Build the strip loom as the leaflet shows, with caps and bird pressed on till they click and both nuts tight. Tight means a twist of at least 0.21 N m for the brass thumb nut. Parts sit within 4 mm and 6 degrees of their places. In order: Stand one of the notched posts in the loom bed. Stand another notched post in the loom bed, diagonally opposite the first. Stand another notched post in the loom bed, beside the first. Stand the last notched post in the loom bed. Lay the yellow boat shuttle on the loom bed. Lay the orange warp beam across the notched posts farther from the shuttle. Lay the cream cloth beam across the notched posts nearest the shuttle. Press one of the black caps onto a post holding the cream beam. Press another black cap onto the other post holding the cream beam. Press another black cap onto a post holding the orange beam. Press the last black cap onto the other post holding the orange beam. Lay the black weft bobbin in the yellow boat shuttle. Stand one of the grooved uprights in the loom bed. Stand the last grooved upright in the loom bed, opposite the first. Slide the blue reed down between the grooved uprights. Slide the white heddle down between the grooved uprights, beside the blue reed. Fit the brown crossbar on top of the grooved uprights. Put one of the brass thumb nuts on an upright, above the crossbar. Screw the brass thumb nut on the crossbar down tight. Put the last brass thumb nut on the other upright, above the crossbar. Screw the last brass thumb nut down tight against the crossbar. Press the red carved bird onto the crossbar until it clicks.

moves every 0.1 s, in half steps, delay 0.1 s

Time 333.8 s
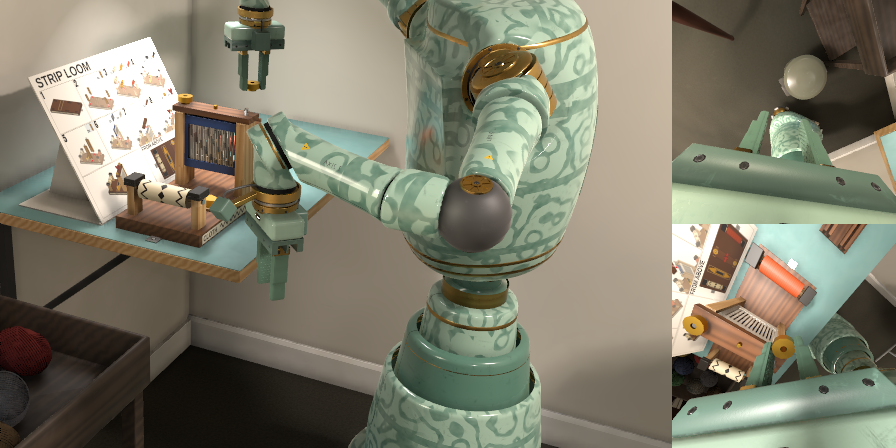C524 R465627703500600501588499548028e508563763 L486657548499600501459499591043e548606510

R491494437497470500500
R495504465497484500500
hold
hold
hold
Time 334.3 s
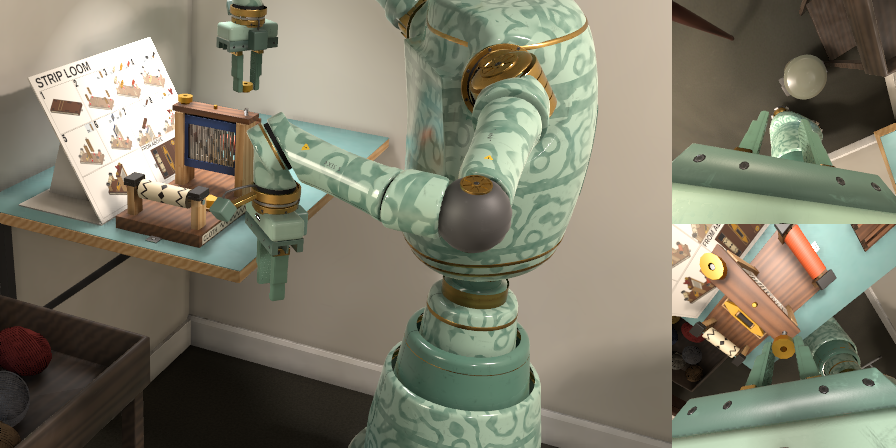C524 R463625691501600500578499563028e500557753 L486657548499600501459499591043e548606510

R503518497
R504538493e487524502
R504540493499498501500e489522500
R503528497e493514499
R503516500e497506500
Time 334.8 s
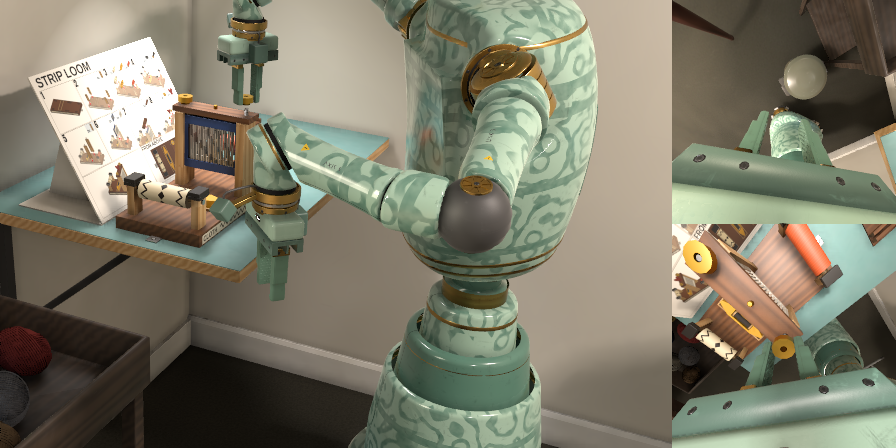C524 R464632690500600500578500563028e498560752 L486657548499600501459499591043e548606510

R503512500e497506500
R501512499e496508499
R500512500
hold
hold
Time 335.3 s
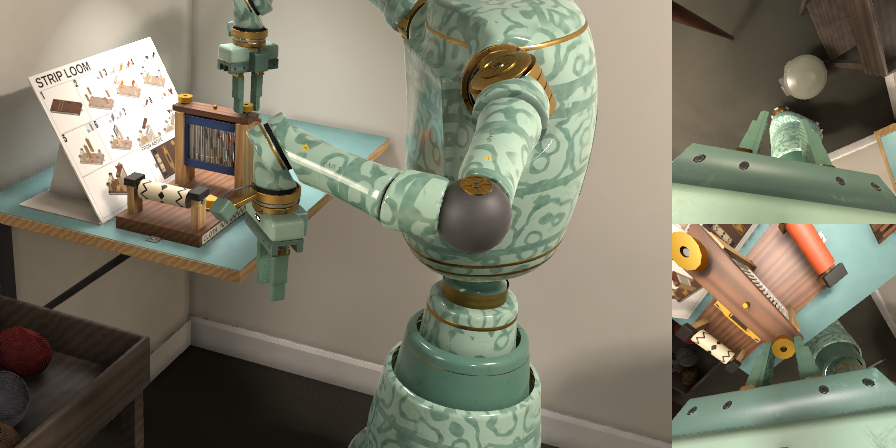C524 R464635690500600500578500563028e497562753 L486657548499600501459499591043e548606510

hold
R501498499500544500506
R501500499500586500500
R500500500500606500500e503474489
R500500500500606500500
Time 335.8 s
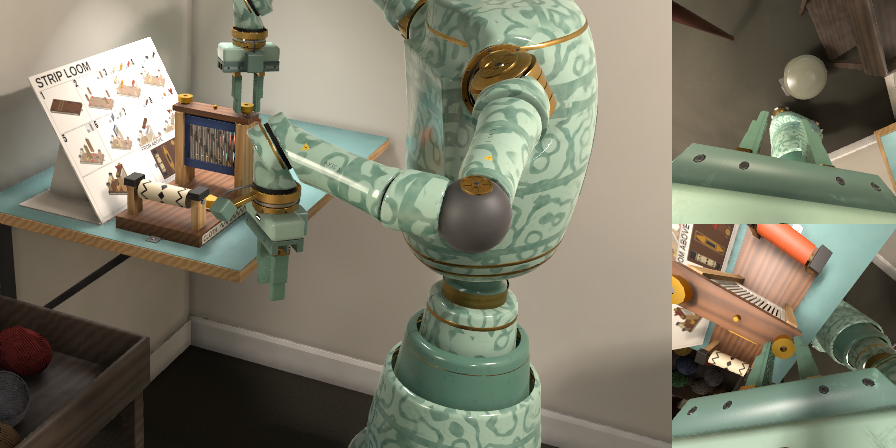C524 R464635690500600500596500528028e497559751 L486657548499600501459499591043e548606510

R501500501499606499500
R503500500499606499500e505470483
R503500500501606499500
R503500500501594499510
R503500500499520499509e500498497
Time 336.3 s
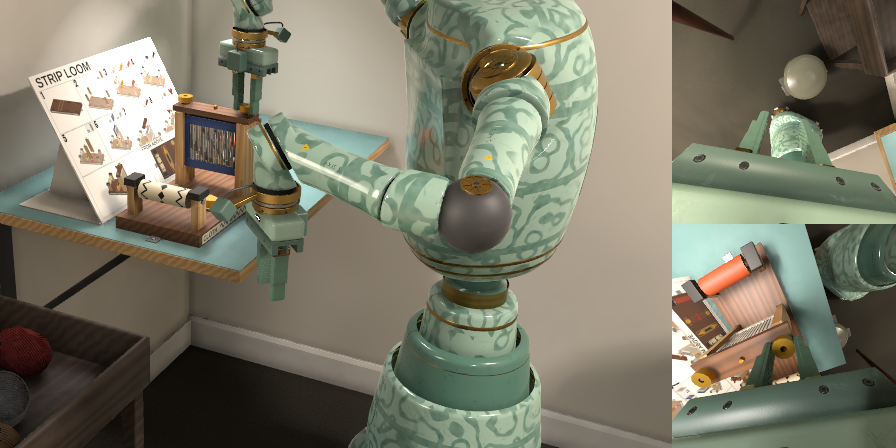C524 R464635690500600500578500438028e499551747 L486657548499600501459499591043e548606510

R503498500499438499500
R500500503500396500500e494540524
R500500500500390500500
R501500499500388500500
R500498500501388501500e495532514
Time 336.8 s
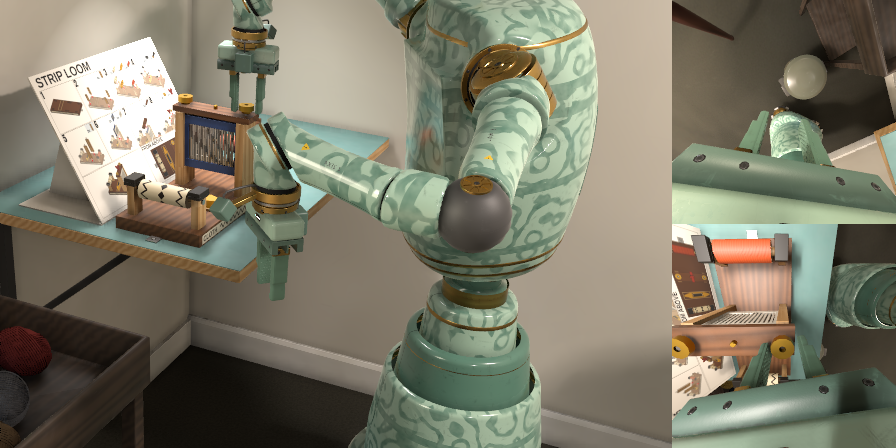C524 R464635690501600499600499495037e498555750 L486657548499600501459499591043e548606510

R500498500501388501500
R500500500500388500500
R500500500500388500500e496532513
R501498501500388500500
R501498501500388500500e500510506
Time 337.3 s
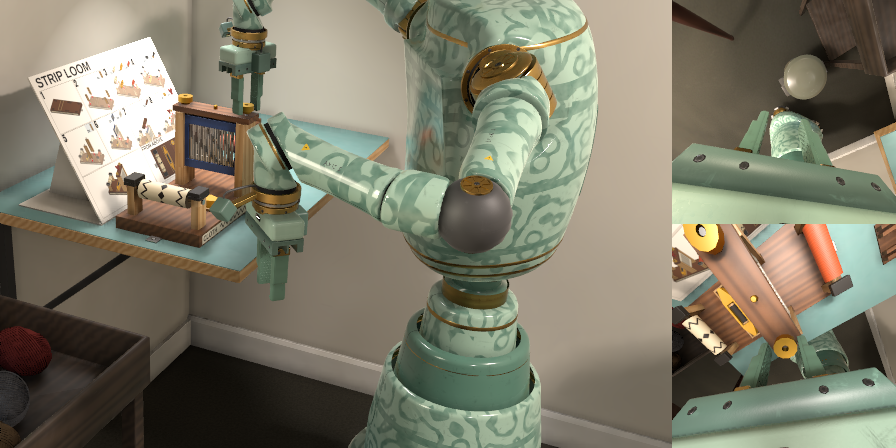C524 R464635690501600500557500582037e497563753 L486657548499600501459499591043e548606510

R500500500500390500500
R500500500500390500500e500500500
R501500501500388500500e503496503
R501498501499388501500
R501498499499388501500e501500501
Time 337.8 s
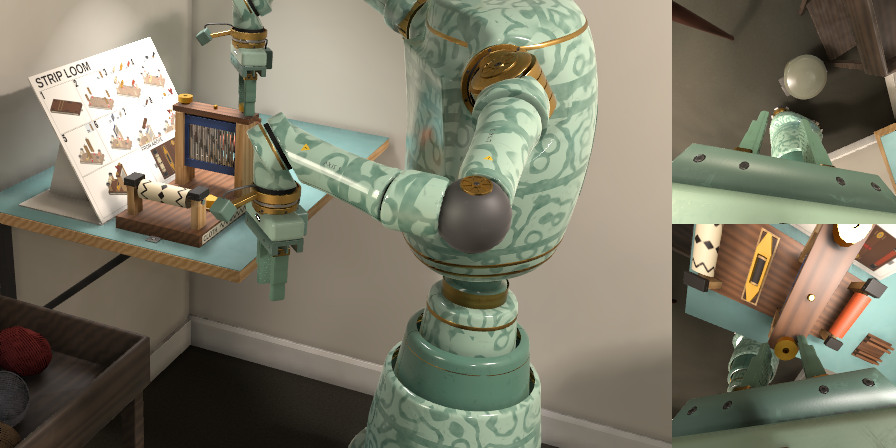C524 R464635690501600500461500592037e496565753 L486657548499600501459499591043e548606510

R501500499500388500500
R500500500501402501486
R501500501500480500500
R501498501500562500500
R501498499500604500500
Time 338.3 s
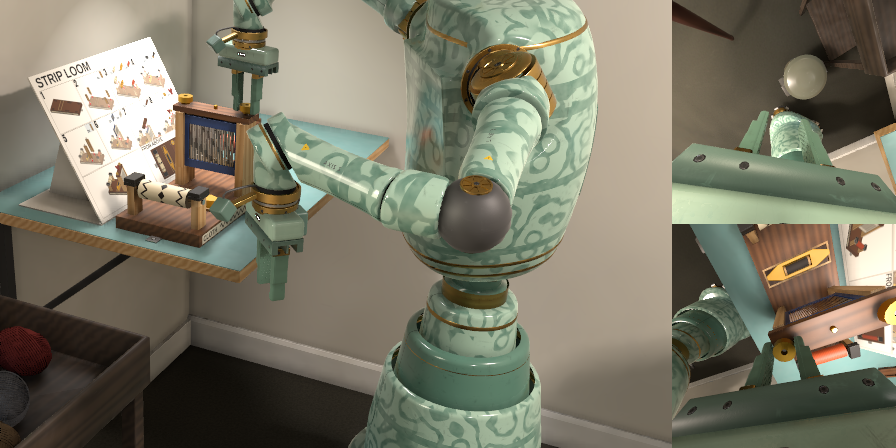C524 R464635690500600499417500555029e497566754 L486657548499600501459499591043e548606510

R503498500500610500500e503474489
R503498500499612499500
R504500498499612499500
R504500498499612499500e502470483
R504500498499610499500
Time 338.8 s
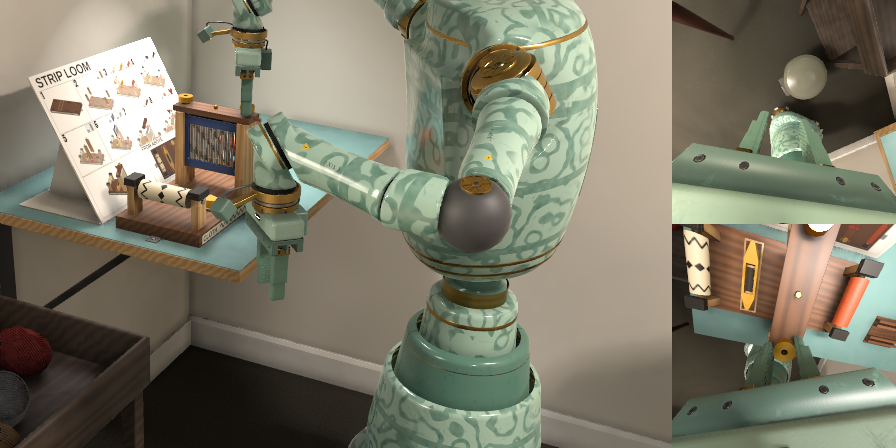C524 R464635690500600500502500600029e497558751 L486657548499600501459499591043e548606510

R503500497499612499500e504470484
R503500497499612499500
R503500497499612499500
R504500498500612500500e502482486
R503500500500612500500e500498497
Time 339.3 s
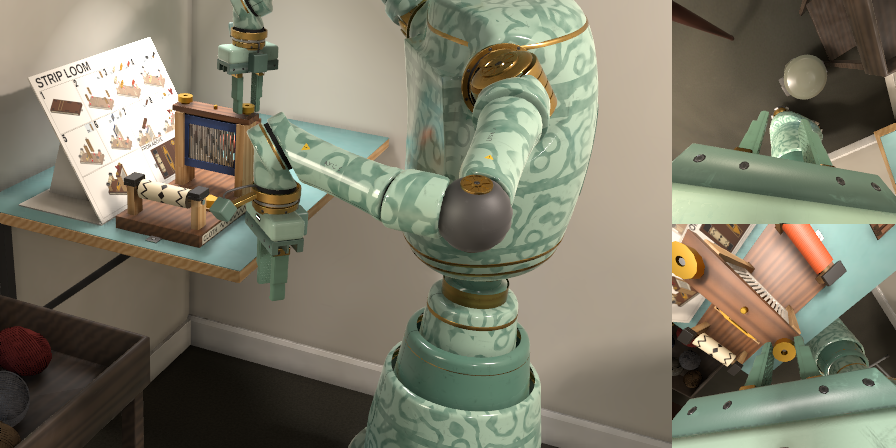C524 R464635690500600500586500552029e499549746 L486657548499600501459499591043e548606510

R503500500499610499500e500500500
R503500500499610499500e500498497
R501500499499612499500e499502499
R501500499499610499500e497506500
R501500499499602499500e498498496
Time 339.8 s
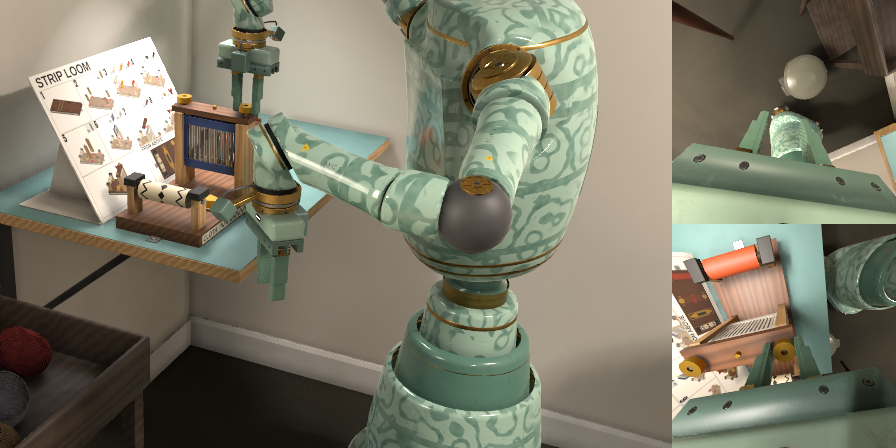C524 R464635690500600500589500454029e499549746 L486657548499600501459499591043e548606510

R503500500499566499500
R503500500499526499500
hold
hold
R501500499501454499510
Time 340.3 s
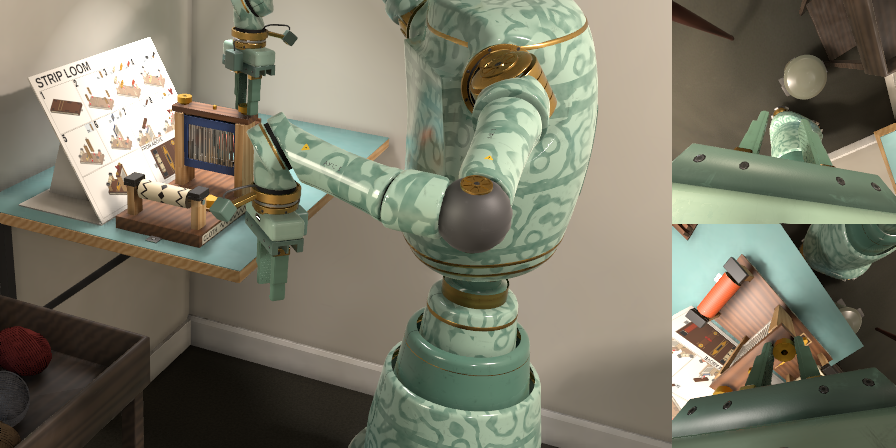C524 R464635690500600500565500424029e499548745 L486657548499600501459499591043e548606510

R501500499501410499508e492536523
R500500500499390499500
R500500503499390499500
R500498500500390500500
R501498499501390501500e495530514
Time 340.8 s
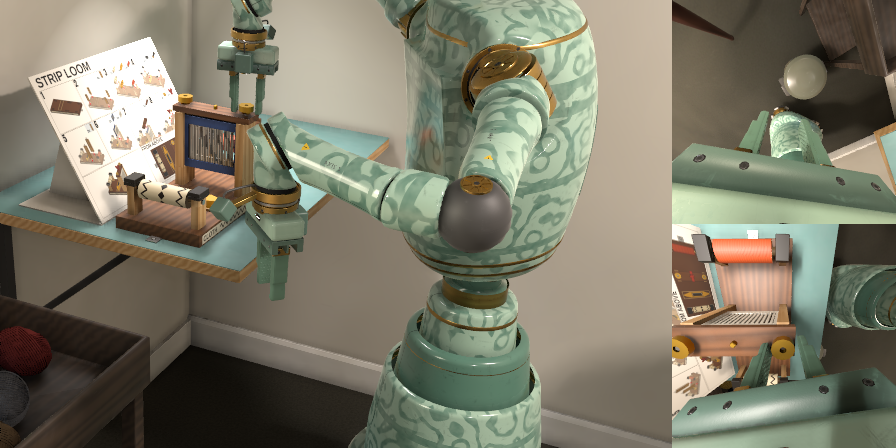C524 R464636690501600499600499495037e498555749 L486657548499600501459499591043e548606510

R501498499500388500500
R501500501500390500500
R500500500499388501500e498532514
R500500500500390500500
R500500500500388500500
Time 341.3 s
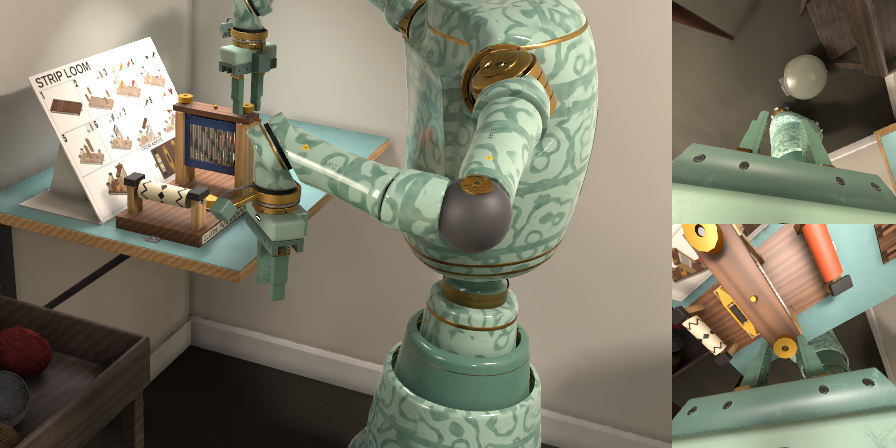C524 R464635690500600499558500582037e497562753 L486657548499600501459499591043e548606510

R500500500500388500500e499512504
R501498501500390500500e503496503
R501498501500388500500
R501498499500388500500e500498500
R501502499500390500500e500494497
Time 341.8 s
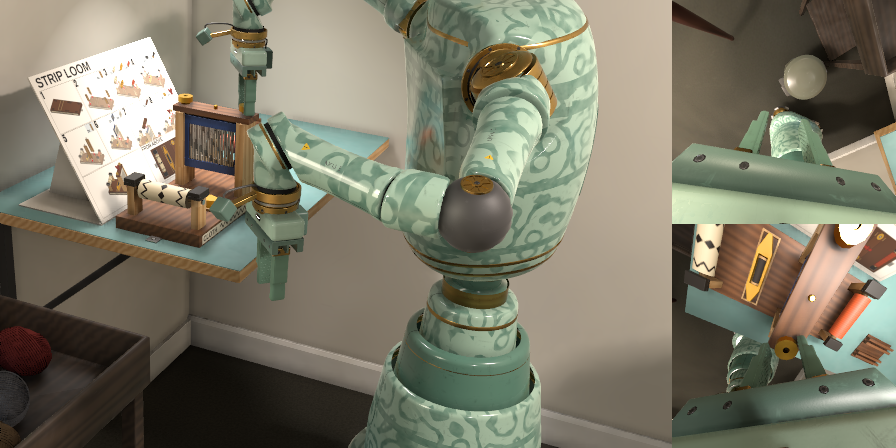C524 R464635690501600500461500592037e496565753 L486657548499600501459499591043e548606510

R500500500500388500500
R501498501500404500488
R501498501499478501500
R501500501499562501500
R501500499500604500500
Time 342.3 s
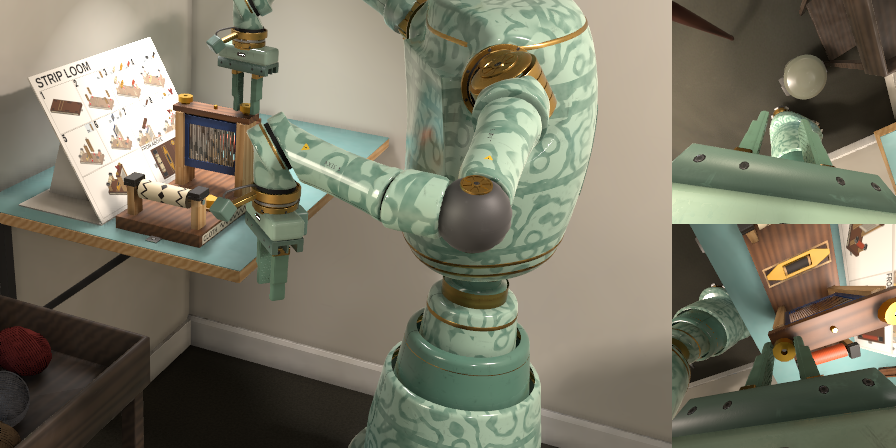C524 R464635690500600499416500555028e496565754 L486657548499600501459499591043e548606510

R501500499500612500500
R504500498499612499500e503476489
R504500498499612499500
R504500498499612499500
R501500499500612500500
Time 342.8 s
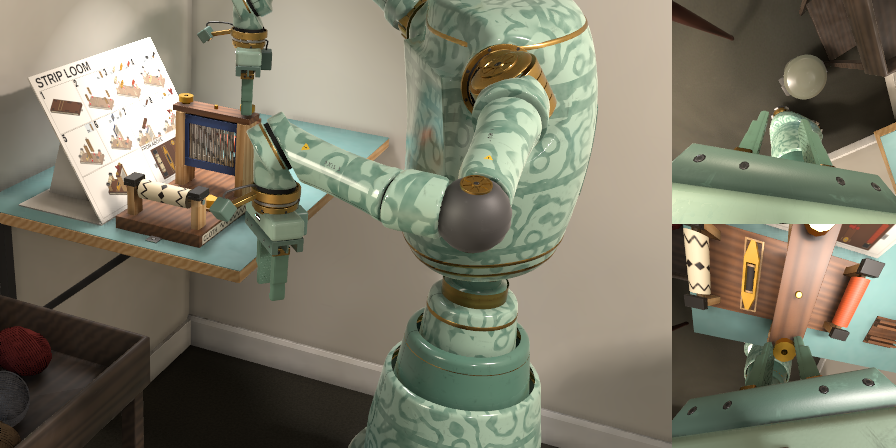C524 R464635690500600500501500600028e497558751 L486657548499600501459499591043e548606510

R503500497500612500500e504468482
R501500499500614500500
R503502500499612499500e505474486
R503502500499612499500e503486491
R503502500500610500500e500498497
